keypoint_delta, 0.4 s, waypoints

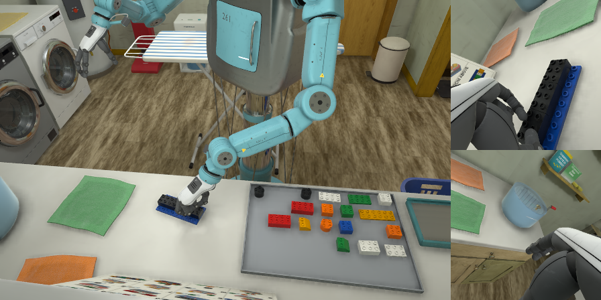R -457 512 994, 0 100 0, -73 0 -69, 96, tips 15 -12 123, 21 106 124, 4 106 125. L -128 772 569, 1 100 1, 83 -1 56, 9, tips 19 -30 106, 18 -63 108, 6 -45 63. Base. Camera 794, -3 68 73, 100 5 0

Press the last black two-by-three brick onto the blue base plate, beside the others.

R500500499 L498497499509498504501500499t500503500i500498500m500500500 B500500500
